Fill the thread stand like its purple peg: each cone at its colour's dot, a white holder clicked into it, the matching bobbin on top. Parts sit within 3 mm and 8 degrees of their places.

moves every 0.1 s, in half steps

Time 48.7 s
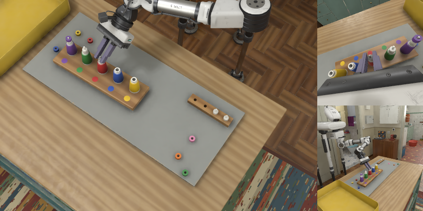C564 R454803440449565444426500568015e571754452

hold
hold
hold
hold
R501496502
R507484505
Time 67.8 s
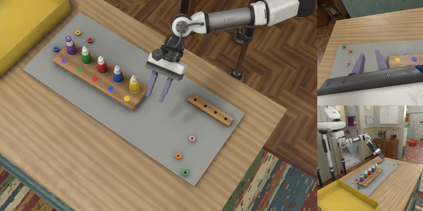C564 R502795399469565431409500541032e607749463

R551504413497488500500e507506502
R550510412498488501500e503506500
R550520415498488501500
R548530419498490501500
R546540423498490501500
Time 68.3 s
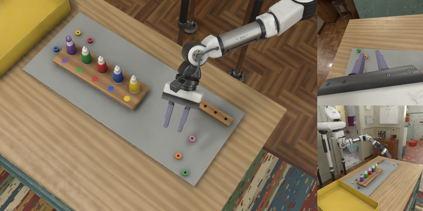C564 R516799375476564427405500531032e608753462

R543548425498490501500
R539554433497490500500
R535554444497492500500
R523542459498494501500
R516530475500496500500
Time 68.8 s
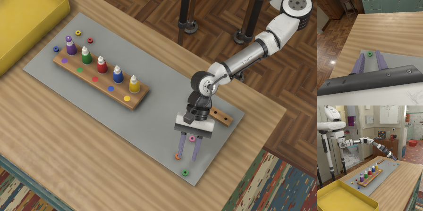C564 R526813359482563425403500523032e605763460

R507514489
hold
R500500500
R500500500
R499502498
R497514492e492504496
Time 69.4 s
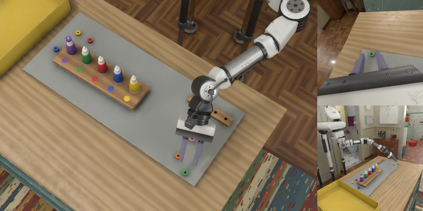C564 R527815357483563424403500522032e604764460

R495528484e484510492
R494534479
R495532481
R496526482
R496522485500500500468
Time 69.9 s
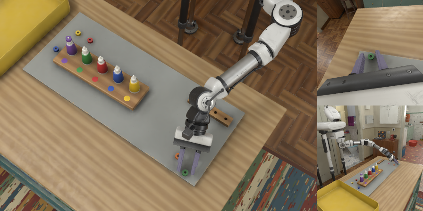C564 R525823352483563425403500522032e600768458

R498514491
R499506498
hold
hold
hold
hold
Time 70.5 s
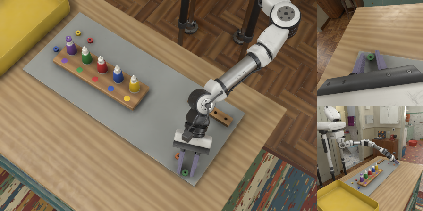C564 R525825352483563425403500522023e598769457

hold
hold
R498480501
R494460505
R476442519500504500500
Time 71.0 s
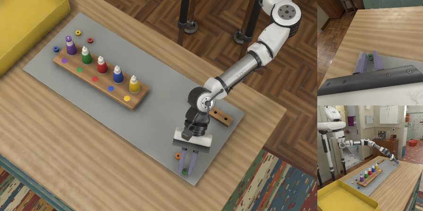C564 R525821352483563425403500523019e599767457

R456434535500508500500
R440436550500512500500e497458500
R430442560500514500500e496456501
R427454568500514500500
R427466576500516500500
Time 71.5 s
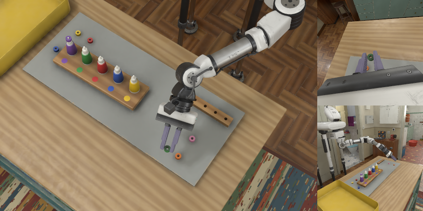C564 R508804366475563427406500533019e598757458

R431478583500516500500
R431484587500516500500
R433490589500516500500e488486497
R433492589502516499500
R436494589502514499500
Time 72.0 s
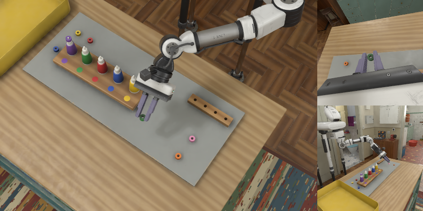C564 R489800389464563431412500547019e596753457

R436492589501514502500
R436492589501516502500
R437492591500518500500e467486493
R436490594500518500500
R439488594500518500500
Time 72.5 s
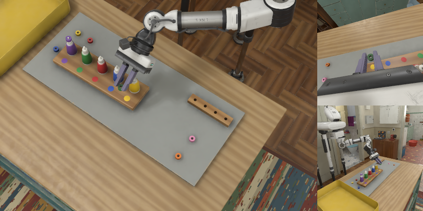C564 R471797414454563437420500559019e588751455

R442486594500516500500
R446486596502514499500
R449484597502512499500e452482494
R450484595500512500500e451482496
R455484594500512500500e449486497
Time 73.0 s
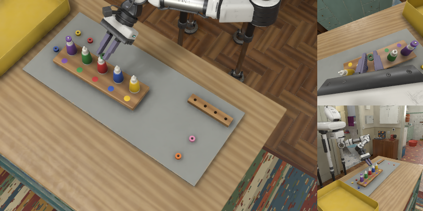C564 R456793440446563444428500569019e575748453

R458484589500512500500e450488499
R469486568500510500500e464488500
R480490546500508500500
R492494522
hold
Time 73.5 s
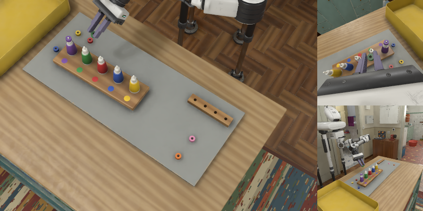C564 R449790456442563448434500575019e567745453

R500500500
hold
R498502497
R488506489
R477510480
R466514473
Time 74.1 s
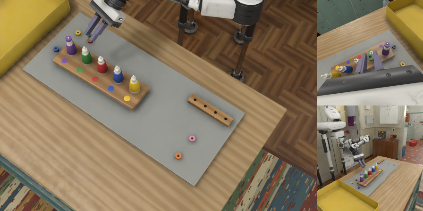C564 R446791453442563449434500575019e565747453

R464516470
R473518476
R484520487
R493522495
R499522498
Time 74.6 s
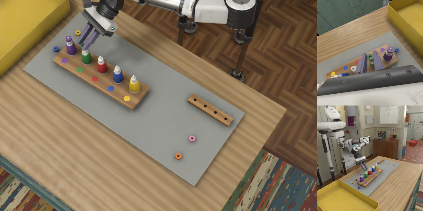C564 R440797449442563449434500575019e560751453

R500522500
R500520500500500500513
R500512500
hold
hold
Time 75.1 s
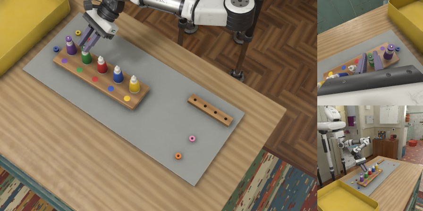C564 R440800449442563449434500575024e560753452

R500506497
hold
hold
hold
hold
R506484508e504484502
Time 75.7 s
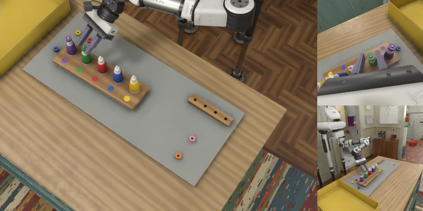C564 R441800449442563449434500575032e560753452

R513470513500500500496e508474504
R507464512503494498500
R495468507508488494500
R473484495513480490500
R459504487516474488500
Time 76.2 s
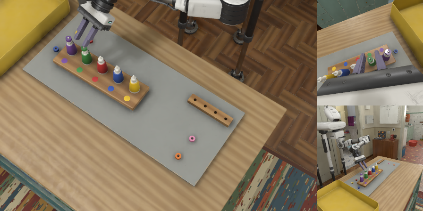C564 R438793450451570447426499567028e555747454

R450514486516470488500
R449518487517470486500
R448518493517472486500
R449518500517472489500
R449520507518470491500
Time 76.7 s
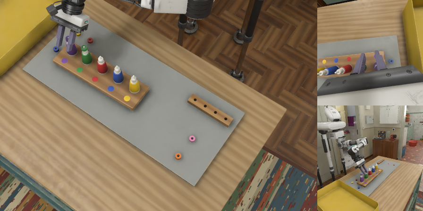C564 R424799448475583450410499544028e530749460

R450520511519470492500
R451520516521472494500
R455520520519472495500
R463522521519472495500
R471524525519472495500
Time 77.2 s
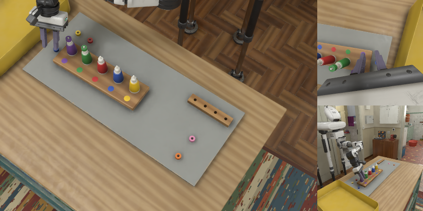C564 R413805453493592463401499517028e509754473

R482532532520470497500
R487536538522470498500
R497538538520472499500
R505536539518476501500
R510526528516482500500
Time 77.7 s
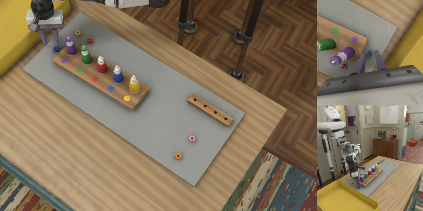C564 R412814464501598480400500491028e501760479

R509518518510488500500
R505508509
hold
hold
R500516500
